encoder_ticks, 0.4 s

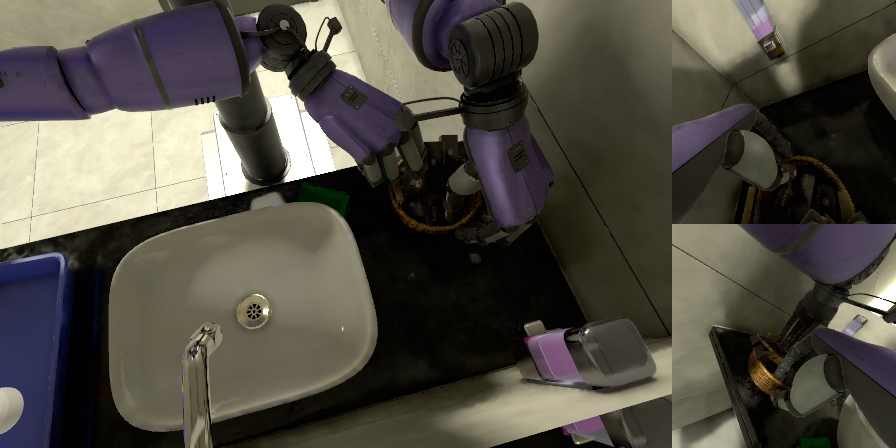R joints 43 -2 -106 89 -18 -62 83, 474 322 57, 29 23 -93, 72 60 36, 22, tips 27 58 218, 42 107 219, 11 105 219, -17 70 115, -37 68 104. L joints -3 3 4 112 -4 -77 22, 620 416 58, -6 -9 -99, -91 -39 9, 13, tips 27 -62 218, 37 -99 220, 7 -102 219, -22 -102 213, -49 -103 191. Torso joints 721. Camera 817 128 714, -36 6 -93, 24 97 -3
2540,2023,846,3060,1849,1340,2998,22,27,58,218,42,107,219,11,105,219,-17,70,115,-37,68,104,2010,2086,2094,3324,1997,1167,2294,13,27,-62,218,37,-99,220,7,-102,219,-22,-102,213,-49,-103,191,721

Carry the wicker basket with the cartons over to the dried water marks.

2540,2023,846,3060,1849,1340,2998,10,27,65,218,42,100,219,11,101,219,-17,71,115,-37,68,104,2010,2086,2093,3324,1997,1167,2294,0,26,-69,218,37,-91,220,7,-94,219,-22,-94,213,-48,-96,191,721
